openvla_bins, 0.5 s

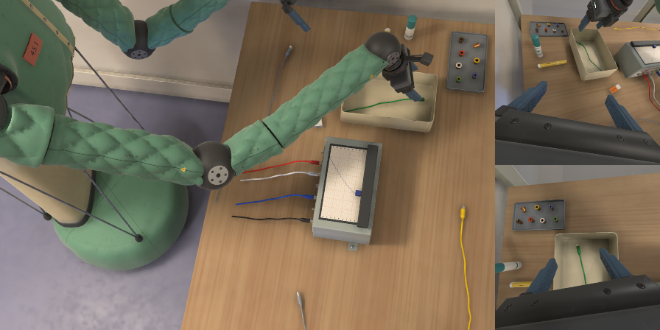R 446 -220 1773, 57 29 77, 2 93 -36, 80. L 191 -419 1813, 65 64 40, -58 77 -28, 110. Camera 1735, -11 -36 -93

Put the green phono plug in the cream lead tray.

63 126 75 128 151 119 185 128 128 128 128 128 128 255
